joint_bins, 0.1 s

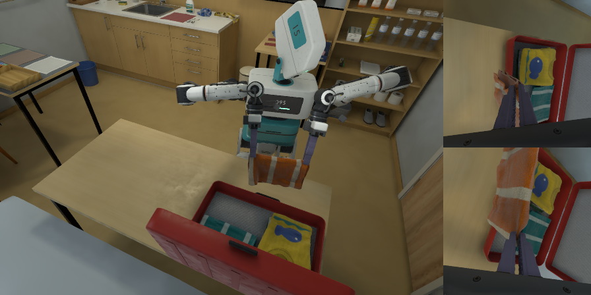R joints 110 38 -77 121 87 -95 -8, 450 -107 270, 51 9 -86, 86 -1 51, 7. L joints 145 35 -116 120 104 -66 -13, 453 108 271, 49 -9 -87, 87 -1 50, 7. Torso joints 263. Base. Camera 1170 -149 968, -72 -9 -69, -15 99 3

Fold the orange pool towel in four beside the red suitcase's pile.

128 128 128 128 128 128 128 9 128 128 128 128 128 128 128 11 128 128 128 120
